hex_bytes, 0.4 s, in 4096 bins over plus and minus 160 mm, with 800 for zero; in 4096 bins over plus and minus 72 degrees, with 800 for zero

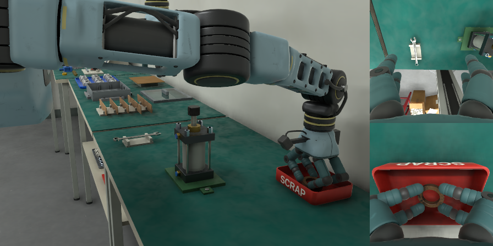R 269 357 693, 0 100 0, -37 0 93, 21, tips 19 -19 108, 19 18 108, -19 18 108, -19 -19 108. L -68 133 925, 0 100 0, 37 0 -93, 112, tips 18 66 131, 19 -66 131, -19 -66 131, -19 66 131. Base. Camera 359, 0 29 96, 100 1 0

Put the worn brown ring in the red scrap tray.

7FB801810800800800BF88007AC81880085981680085A8158007A18157FC7FF7FE800800800000800800800800800800800800800800800800800800800
